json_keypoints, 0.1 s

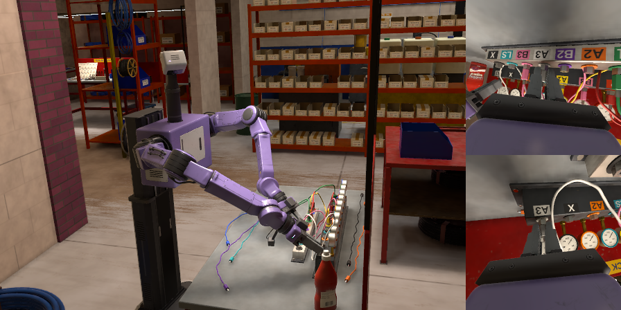R 741 -268 93, 72 30 -63, -38 92 0, 13. L 625 -70 62, 74 -22 -63, 30 96 1, 13. Base. Camera 1113 -1666 859, -42 86 -29, 91 42 -5
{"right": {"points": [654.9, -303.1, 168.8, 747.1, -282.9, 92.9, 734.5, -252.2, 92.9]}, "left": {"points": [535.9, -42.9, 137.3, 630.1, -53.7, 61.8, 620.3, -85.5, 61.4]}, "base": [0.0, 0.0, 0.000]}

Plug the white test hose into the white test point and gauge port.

{"right": {"points": [656.9, -304.0, 164.9, 745.1, -277.5, 87.4, 737.3, -258.8, 87.4]}, "left": {"points": [537.6, -44.0, 134.3, 628.3, -60.1, 56.9, 622.4, -79.4, 56.5]}, "base": [0.1, 0.0, 0.000]}
